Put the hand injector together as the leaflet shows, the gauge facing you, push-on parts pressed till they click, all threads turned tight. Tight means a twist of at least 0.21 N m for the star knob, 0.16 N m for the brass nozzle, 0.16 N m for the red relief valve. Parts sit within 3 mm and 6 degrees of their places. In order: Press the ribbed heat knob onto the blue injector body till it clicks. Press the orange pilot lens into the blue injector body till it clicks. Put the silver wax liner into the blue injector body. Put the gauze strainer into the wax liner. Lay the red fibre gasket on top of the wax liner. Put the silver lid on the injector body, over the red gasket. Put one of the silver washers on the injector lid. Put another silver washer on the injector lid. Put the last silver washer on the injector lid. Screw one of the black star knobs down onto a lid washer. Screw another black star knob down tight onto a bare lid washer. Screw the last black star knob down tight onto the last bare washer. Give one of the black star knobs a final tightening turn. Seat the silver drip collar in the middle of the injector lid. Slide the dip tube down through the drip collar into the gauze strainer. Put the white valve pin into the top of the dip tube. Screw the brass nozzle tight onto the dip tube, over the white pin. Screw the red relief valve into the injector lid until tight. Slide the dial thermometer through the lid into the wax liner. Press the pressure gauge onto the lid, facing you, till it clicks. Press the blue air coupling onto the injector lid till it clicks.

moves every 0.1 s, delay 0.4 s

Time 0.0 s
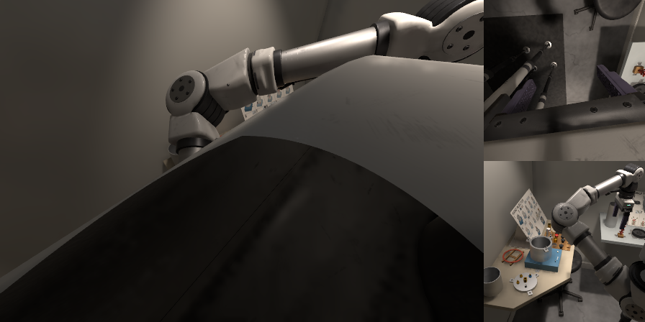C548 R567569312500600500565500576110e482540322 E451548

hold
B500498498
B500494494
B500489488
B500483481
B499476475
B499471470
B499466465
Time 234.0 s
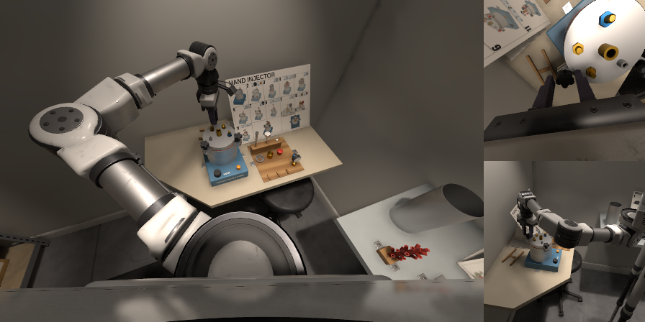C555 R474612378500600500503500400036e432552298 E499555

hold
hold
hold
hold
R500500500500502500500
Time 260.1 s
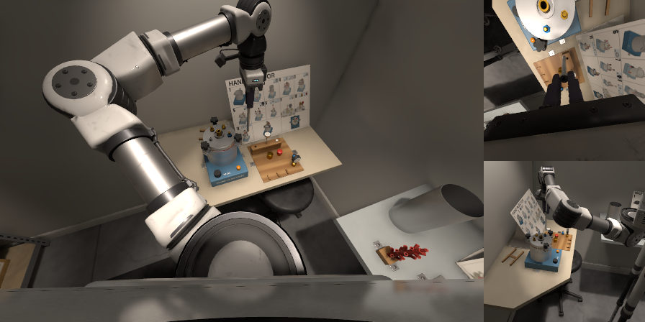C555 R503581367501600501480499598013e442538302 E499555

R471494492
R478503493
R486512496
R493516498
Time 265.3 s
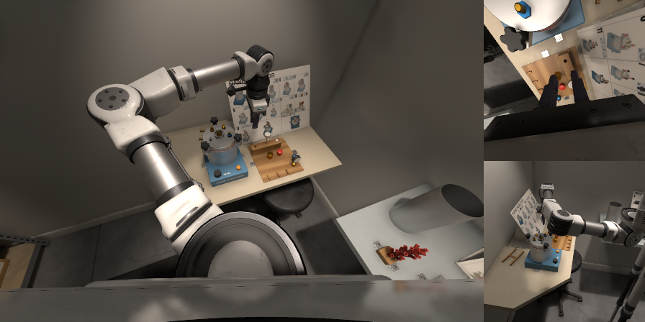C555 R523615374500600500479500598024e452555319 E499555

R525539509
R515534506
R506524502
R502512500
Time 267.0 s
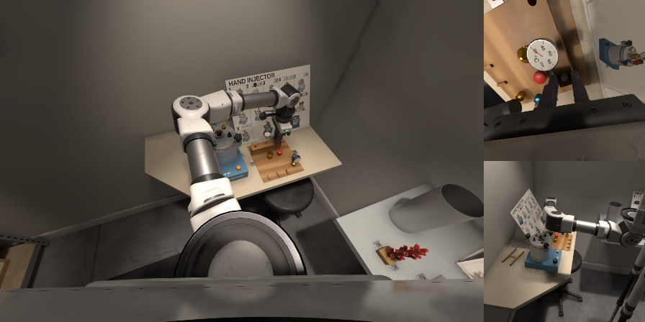C555 R545646381500600500479500598024e471571332 E499555

R500500500500500500476
hold
hold
hold
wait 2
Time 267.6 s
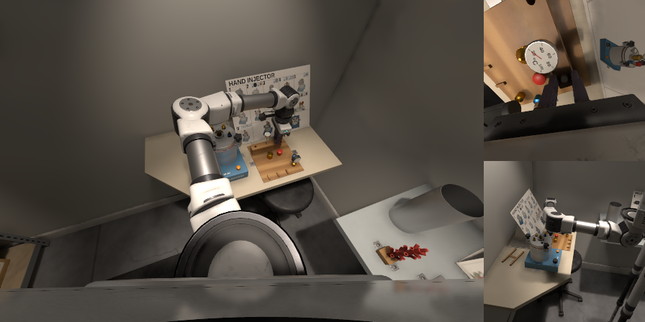C555 R545646381500600500479500598024e471571332 E499555

hold
hold
hold
hold
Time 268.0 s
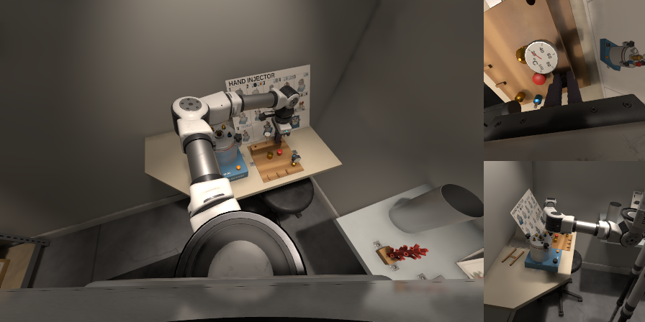C555 R545646381500600500479500598010e471571332 E499555

R499483500
R497465499
R491453497
R482453494
R472456492
R464460489
R457465486499500501500
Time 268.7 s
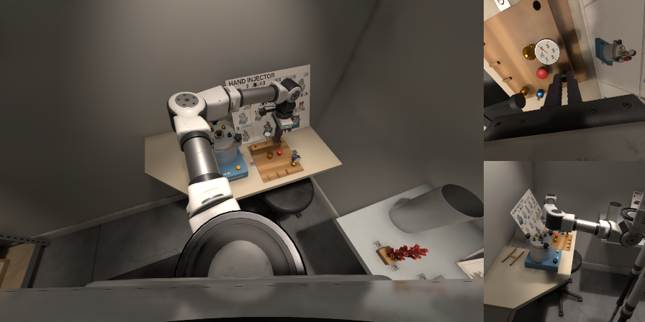C555 R543635381501600501479500598010e469565331 E499555

R453470484
R451474484
R450477484
R449478484
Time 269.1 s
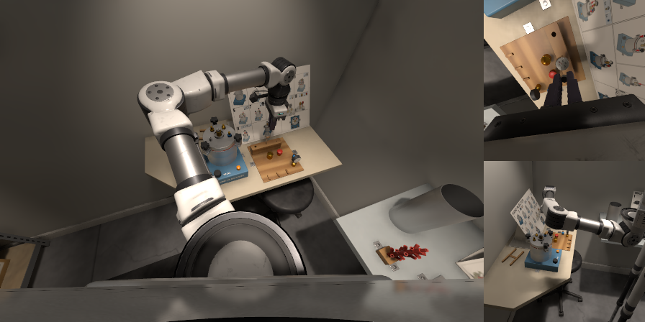C555 R527617376500600500479500598010e457556323 E499555

R448479483
R448480483
R449482483
R455486485
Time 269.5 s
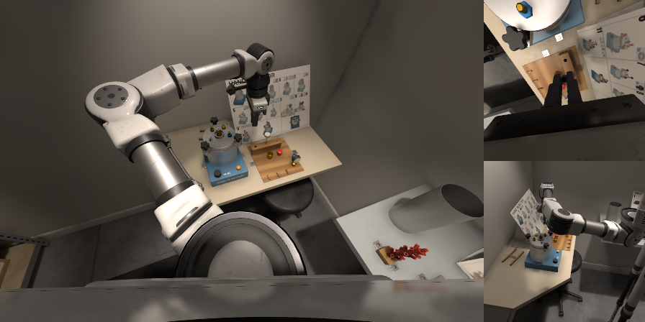C555 R507607369500600500479500598010e442551309 E499555

R461492488
R472501491
R481508494
R491507497
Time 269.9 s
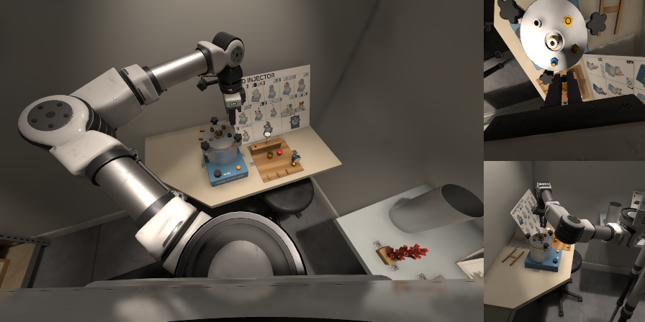C555 R490601363500600500479500598010e431548294 E499555

hold
hold
hold
R500502500
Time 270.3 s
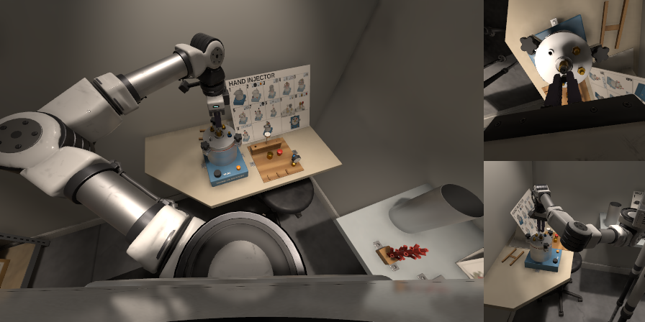C555 R481602360500600500479500598010e427550288 E499555

R500504500
R500506500
R500506500
R500506500
R500506500
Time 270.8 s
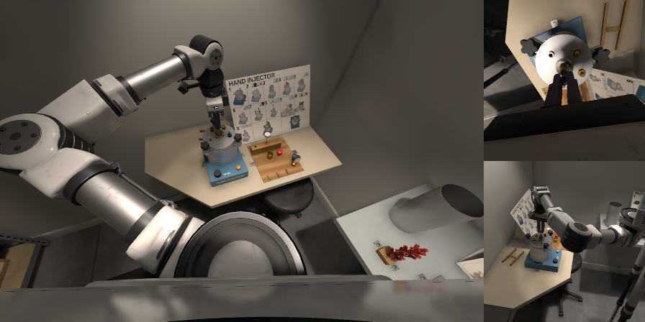C555 R481603360500600500479500598010e427550288 E499555

R500499500
hold
R500497500
hold
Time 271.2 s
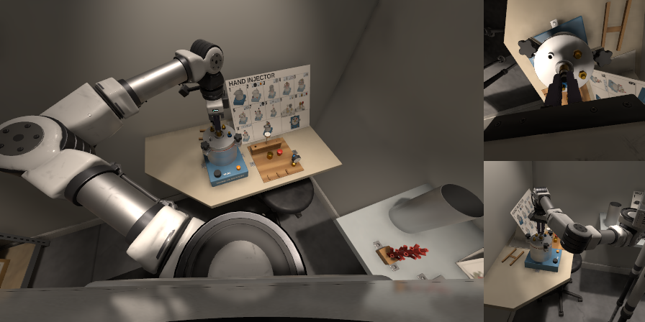C555 R481605360500600500479500598010e427551288 E499555

hold
hold
hold
R500501500
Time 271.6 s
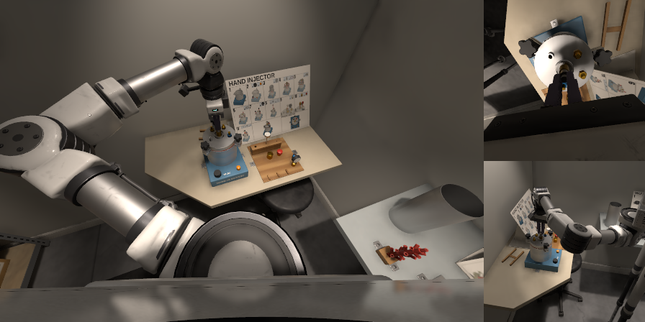C555 R481605360500600500479500598010e427551288 E499555

R500502499
R500504499
R500505500
hold
R500502500
hold
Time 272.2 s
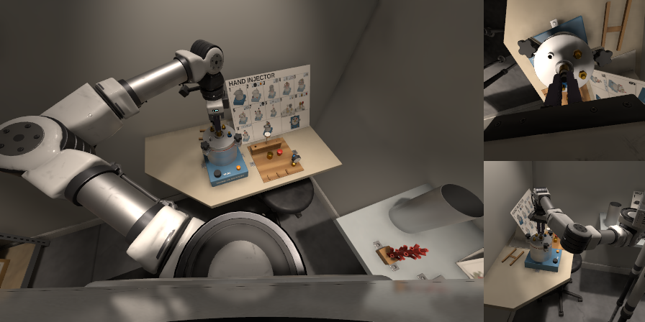C555 R481605360500600500479500598010e427551288 E499555

hold
hold
R500500500500500499528
hold
hold
